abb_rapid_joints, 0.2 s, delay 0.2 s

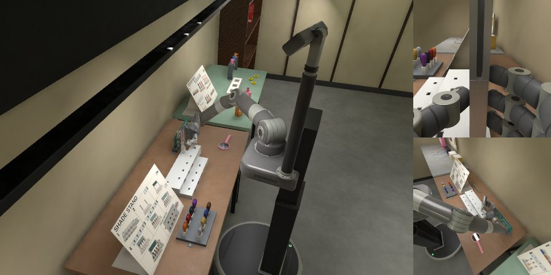R joints 50 88 32 62 -9 119 -86, 593 -69 984, -6 100 0, 100 6 -2, 14, tips 0 -24 175, 30 13 177, 0 14 178, -30 14 178. Torso joints 884. Base. Camera -116 1269 2100, 31 -75 -58, -92 -40 3
MoveAbsJ [49.8,87.6,32.5,62.1,-8.9,119.2,-86.3], vmax, fine, tool0;
g_MoveTo 14.3;
Set_thumb [0.0,-24.0,175.4];
Set_index [30.3,13.0,177.4];
Set_middle [0.0,13.6,177.6];
Set_ring [-30.3,14.1,178.1];
Set_torso [883.6];
Set_base [0.0,0.0,0.0];

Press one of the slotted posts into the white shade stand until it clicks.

MoveAbsJ [49.1,90.5,32.2,58.8,-10.1,120.2,-87.1], vmax, fine, tool0;
g_MoveTo 0.0;
Set_thumb [0.0,-4.3,167.6];
Set_index [30.3,3.3,173.4];
Set_middle [0.0,3.4,173.8];
Set_ring [-30.3,3.1,173.8];
Set_base [-0.1,0.0,0.0];
